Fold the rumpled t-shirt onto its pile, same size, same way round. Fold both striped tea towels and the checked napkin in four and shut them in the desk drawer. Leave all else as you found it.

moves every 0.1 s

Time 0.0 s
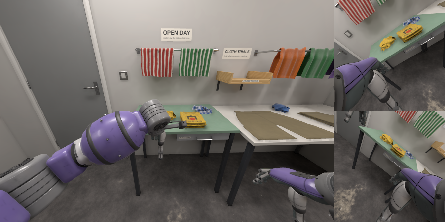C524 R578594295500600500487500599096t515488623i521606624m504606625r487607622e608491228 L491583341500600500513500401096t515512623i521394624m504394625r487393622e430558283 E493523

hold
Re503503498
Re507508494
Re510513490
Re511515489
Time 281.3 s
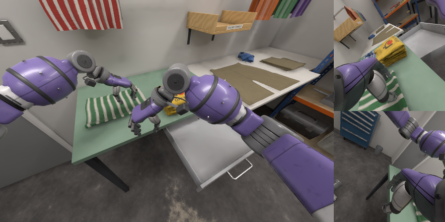C545 R480585305500600500401500485043t515518624i521576625m504576625r487577622e566565286 L451586351500600500417500445044t515482624i521424625m504424625r488423622e398545275 E500545

B518510504
B531518507
B541524510
B548528512
B553530513
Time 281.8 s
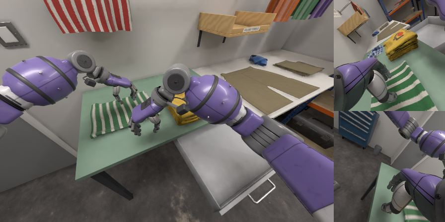C545 R480585305500600500401500486043t515518624i521576625m504576625r487577622e566565286 L451585352500600500417500445044t515482624i521424625m504424625r488423622e398545275 E500545

L500500501 B553530513
B550529512
B545526511
B536520509
B523513506
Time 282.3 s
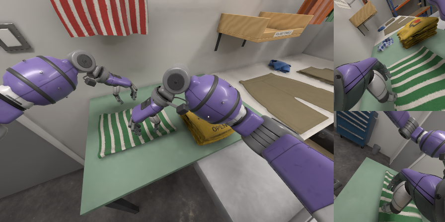C546 R481585305500600500401500486043t515518624i521576625m504576625r487577622e568565284 L451586351500600500417500445044t515482624i521424625m504424625r488423622e399545273 E500545

B511506503
hold
hold
hold
hold
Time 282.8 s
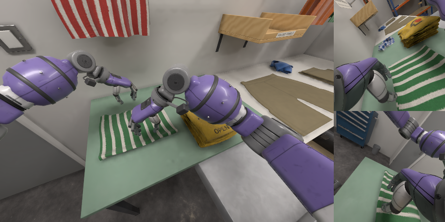C545 R480585305500600500401500486043t515518624i521576625m504576625r487577622e566565286 L451585352500600500417500445044t515482624i521424625m504424625r488423622e398545275 E500545

hold
hold
hold
R496503502500499500500 L500504501500501500500
R492507504500497500500 L500508502500502500500
R487512506500495500500 L500514502500503500500
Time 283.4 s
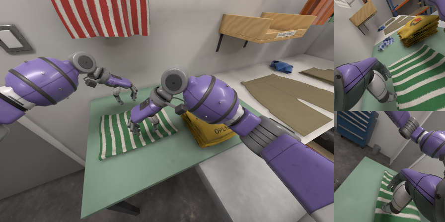C545 R479587306500600500401500484043t515518624i521576625m504576625r487577622e565566286 L451587352500600500416500446044t515482624i521424625m504424625r488423622e398546275 E500545

R485516507500493500500 L500517503500504500500
R485519507500493500500 L500520503500505500500
R486520506500492500500 L500521503500505500500
R488522505500492500500 L501522502500505500500
R492522504500492501500 L500522501500505500500
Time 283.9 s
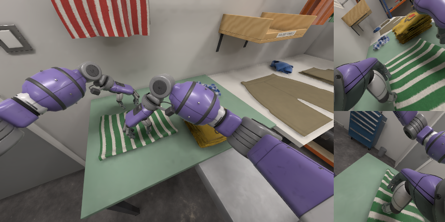C545 R472597310500600500404500470043t515518624i521576625m504576625r487577622e556568287 L451597353500600500412500453044t515482624i521424625m504424625r488423622e402551276 E500545

R496524502500494500500 L500523501500504500500
R498524501501496500500 L500522501500503500500
R499520500501498500500 L500518500
R500514500 L500513499
R500507500 L500507500
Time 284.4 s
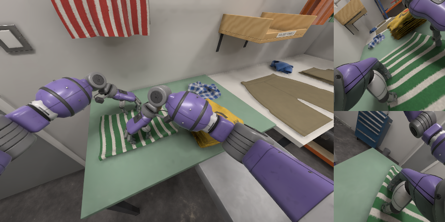C545 R470607310500600500407500464043t515518624i521576625m504576625r487577622e553571285 L451608353500600500409500458044t515482624i521424625m504424625r488423622e405555277 E500545

hold
hold
hold
Rt500506500i500496500m500495500r500495500 Lt500495500i500505500m500504500r500506500
hold
Rt500506500i500496500r500495500 Li500505500m500505500r500506500
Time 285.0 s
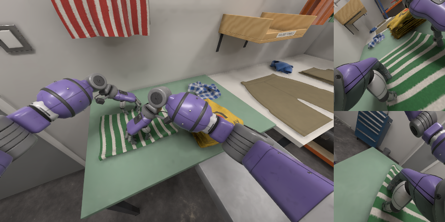C545 R470608310500600500407500464035t515522624i521572625m504572625r487573622e553572285 L451608354500600500409500458037t515479624i521428625m504427625r488428622e405555277 E500545

Rt500504500i500496500m500495500r500495500 Lt500496500i500505500m500504500r500506500
Rt500504500i500496500r500495500 Lt500496500i500505500m500504500r500506500
Rt500504500i500496500m500495500r500495500 Li500505500m500504500r500506500
Rt500504500i500496500m500495500r500495500 Lt500496500i500506500m500504500r500506500
Rt500504500i500496500m500495500r500495500 Lt500496500i500506500m500504500r500506500
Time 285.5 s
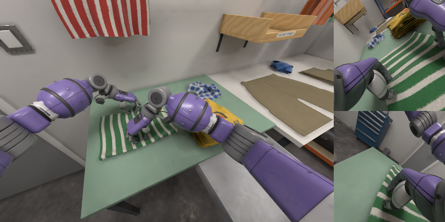C545 R470608310500600500407500464023t515528624i521567625m504565625r487565622e553572285 L451608354500600500409500458026t515475624i521435626m504433625r488437622e405555277 E500545

Rt500504500i500496500m500495500r500495500 Lt500495500i500506500m500504500r500506500
Rt500504500i500496500m500495500r500495500 Lt500495500i500506500m500504501r500506500
Rt500504500i500496500m500495500r500495500 Lt500495500i500506500m500504501r500506499
Rt500504500i500496500m500495500r500495500 Lt500495500i500507500m500505500r500506499
Rt500505500i500496500m500495500r500495500 Lt500495500i500507500m500506500r500506500
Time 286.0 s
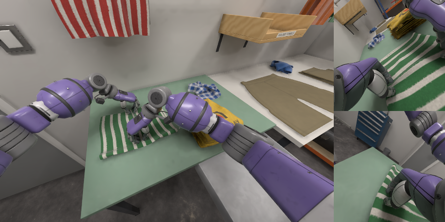C545 R470608310500600500407500464010t515534624i521561625m504557625r487557622e553572285 L451608354500600500409500458013t515469625i521443626m504439625r487446621e405555277 E500545

Rt500505500i500495500m500495500r500494500 Lt500495500i500508499m500506500r500505500
Rt500505500i500495500m500495500r500494500 Lt500494500i500508499m500505500r500505500
Rt500505500i500495500m500495500r500494500 Lt500494499i500507498m500506499r500505500
Rt500505500i500495500m500495500r500494500 Lt499493500m500505500
Rt500505500i500494500m500495500 Lt500493500m500505500
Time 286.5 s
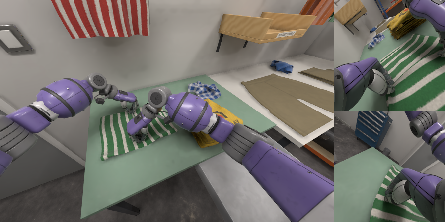C545 R470608310500600500407500464000t515540625i521555626m504550625r487550622e553572285 L451608354500600500409500458001t515465625i521449626m504447625r487452622e405555277 E500545

Rt500506500i500494500m500496500 Lt500498499i500501500m500505500
Ri500493499 Lm500506500
R500501500t500508498m500497499 Lt501481494i499509497m501504498
Rt502521491i499487495m500493496 Lt503468488i498516493m501506496
Rt504536483i497479490m501489494 Lt505458480i498522489m501508494
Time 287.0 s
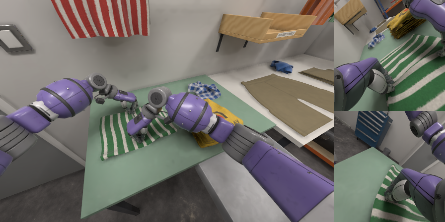C545 R470608310500600500407500464000t515544625i522551626m503547625r487547622e553572285 L451608354500600500409500458000t516462625i523449626m504449626r487453622e405555277 E500545

Rt505538480i497476488m501489493 Li497522489
Lt504460480m501512494
Rt505533482i496476488 Li497523489
Lt504461480
hold
hold
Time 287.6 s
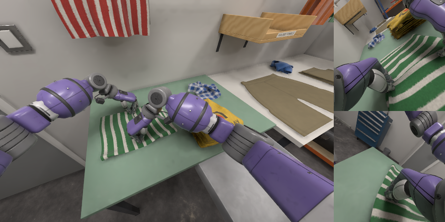C545 R470608310500600500407500464000t515548624i522552626m506546625r487547622e553572285 L451608354500600500409500458000t517461626i522448626m509449626r487453622e405555277 E500545

Lm496511494
hold
hold
Lm500512494
Li497523489
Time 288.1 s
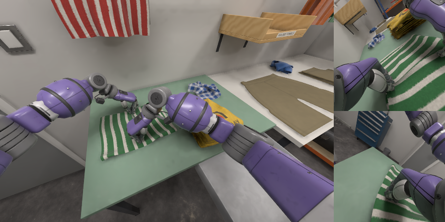C545 R470608310500600500407500464000t515548624i522552626m506546625r487547622e553572285 L451608354500600500409500458000t515461626i522448626m502449625r487453622e405555277 E500545

hold
hold
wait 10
R500496500 L499497500
R500491500 L499492500
R500485501 L500486500
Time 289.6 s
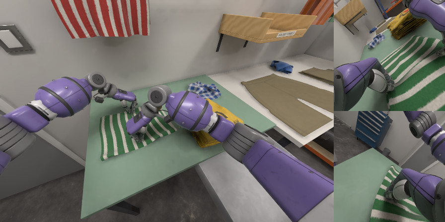C545 R470606310500600500407500464000t515548624i522552626m506546625r487547622e554571285 L451606353500600500409500458000t515461625i521448626m501450625r487453622e404555277 E500545

R500482500 L500482500e496489501
R500480500 L500480500
R500481500 L501480500i497524488
R500484500t499495500i499499499m498505500r500504500 L500483500
R500489500t499494500i500499500m498505501 L500488501
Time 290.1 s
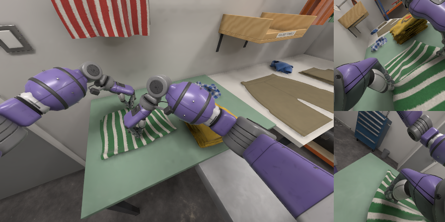C545 R470597310500600500407500464000t515547624i522554627m505547624r487549622e553567287 L451596354500600500409500458000t516460625i522448626m502453624r487453622e403550277 E500545

R500494500m498505501 L500494500t504461480
Rt499498499i500496499m498503501
Rt499501499m499502501
Rt500503498
R500500500i499498499m500499500
Rt501503499
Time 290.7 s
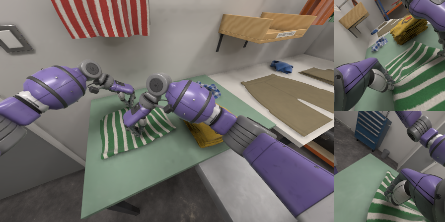C545 R470596310500600500407500464000t514543623i522552626m503551626r487551622e553567288 L451595353500600500409500458000t516459625i522448626m502453624r487453622e403550277 E500545

R500503500 L500503501
R500506500i500498499 L501506501
R500510500m501499499 L501510500
R500513500 L501513500
R500514500 L501515500
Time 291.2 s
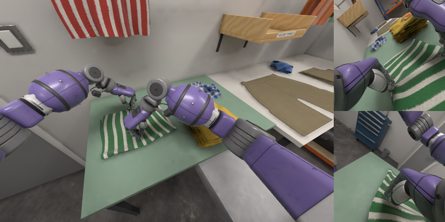C545 R470600310500600500407500464000t514543623i522552626m503550625r487551622e553569287 L452600354500600500409500458000t516459625i522448626m502453624r487453622e403551277 E500545

R500514500 L501514501
R500514500 L501514501
R500514500 L501513500
R500511500 L501512500
R500508500t501504500i499495499m500495500r500496500 L500510500
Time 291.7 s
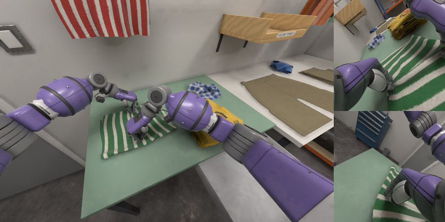C545 R470607310500600500407500464000t514543623i522552626m504550625r487551622e553572285 L452607354500600500409500458000t516459625i522448626m502453624r487453622e405555277 E500545

R500504500t502518495i498487496m501491498
Rt504530487i497480491m502488495
Rt505536482i497477489m502488493
Rt506535483i496477489
hold
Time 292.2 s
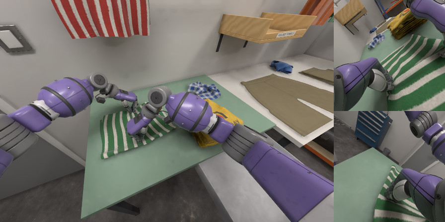C545 R470607310500600500407500464000t513548624i522549625m503549626r487547622e553572285 L452607354500600500409500458000t516459625i522447626m502453624r487453622e405555277 E500545

Rt507533483
Rt507533482
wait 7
Rt506526487i497484492m502492495r500503500 Lt503469484i497519491m502504497r500496501
Rt504502497i499503500m500507499r500511501 Lt501493495i498499499m501488501r499482502
Rt503481501i500520501m499519499r498527502 Lt499521500i499482501m500473502r498472501
Rt503473501i501523500m499523499r499525500 L500501500t500528500i500476499m500473502r500473500
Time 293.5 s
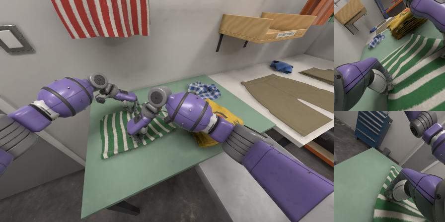C545 R470607310500600500407500464000t513548622i522555626m503556626r487558623e553572285 L452607354500600500409500458001t515459623i521442627m503443625r486438624e405555277 E500545

Ri499520500m500518500r501517499 Lt500534500i500476498m502478500r501485499
Rt500482500i499511499m501510499r502506498 Lt500516499m502487499r502491498
Rt499491500m501504500 Lt500505499i500495499m501494499
Lt499499500m500498500r500497499
hold
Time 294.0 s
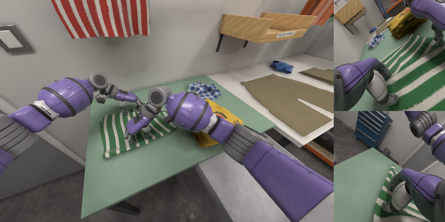C545 R470607310500600500407500464040t515520624i521575625m504575625r488575622e553572285 L452608354500600500409500458053t515488624i521419625m504419625r488419621e405555277 E500545

hold
hold
Lt500503500i500497500m500497500r500496500
Lt500509500i500491500m500491500r500491500
Lt500514500i500486500m500486500r500486500
Lt500515500i500487500m500485500r500486500
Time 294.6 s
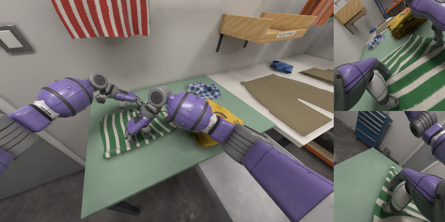C545 R470607310500600500407500464041t515519624i521575625m504575626r488575622e553572285 L452608354500600500409500458074t515498624i521409625m504409625r487408622e405555277 E500545

Li500490500r500490500
hold
hold
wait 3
R500496500500501500500 L500500499501500498500
R500491500500502500500 L500500499502500496500
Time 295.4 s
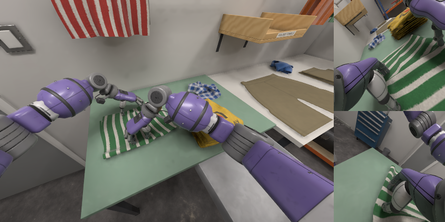C545 R470606310500600500406500465041t515519624i521575625m504575626r488575622e553572285 L452608354502600501409502458089t515505624i521401625m504402625r487401622e405555277 E500545

R500489501500502500500 L499499499503500495500
R500489500500502500500 L499499499503500495500
R500489500500502500500e503494504 L499499498502500495500
R500490500500502500500 L500500498502500495500
R500494500
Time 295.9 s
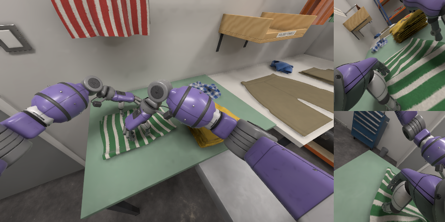C545 R470601310500600500405500468041t515519624i521575625m504575626r488575622e555569286 L452607353511599505410512458089t514506624i521401625m504402625r487401622e402558274 E500545

hold
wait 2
Lt501499501
hold
L501501499
hold
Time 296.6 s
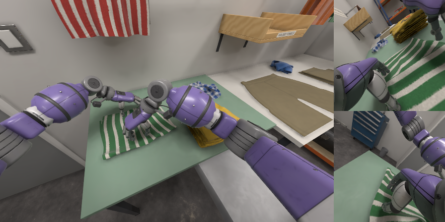C545 R470600310500600500405500468041t515519624i521575625m504575626r488575622e555569287 L452607353511599505410512458089t514505625i521401625m504402625r487401622e402558274 E500545

Lt502499500
hold
Lt502498500
hold
L498501499t502498500
L495501498
L494501498
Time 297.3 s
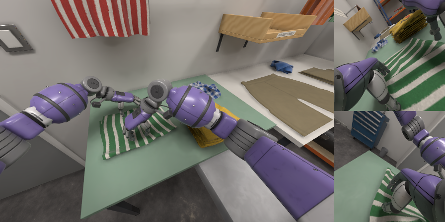C545 R470600310500600500405500468041t515519624i521575625m504575626r488575622e555569286 L451607353511599505410512458086t515503624i521401625m504402625r487401622e401558273 E500545

L494501498t502501500
L494501497t502502500
L494501497t501503500e495497497
Lt501504500
L498501500t500504500
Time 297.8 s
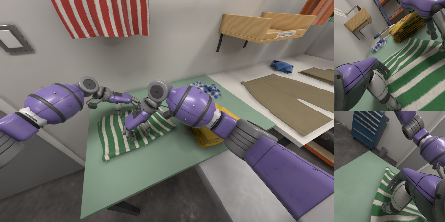C545 R470600310500600500405500468041t515519624i521575625m504575626r488575622e555569287 L449607352511599505410512458086t516503625i521401625m504402625r487401622e400557272 E500545

L499501500
Lt500503499
Lt499503499
L501501501499500502500
L502500501498500504500t499503499
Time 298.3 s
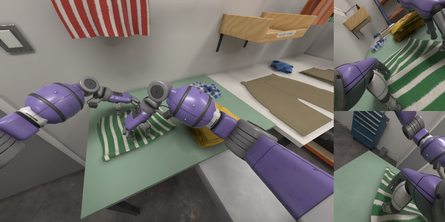C545 R470600310500600500405500468041t515519624i521575625m504575626r488575622e555569287 L449607352508600504410509458089t516505624i521401625m504402625r487401622e400557272 E500545

L503499502497500506500
L504499502496500508500t499500500
L504499502496500510500t500498500
L504500501496500510500
L502500501496500508500
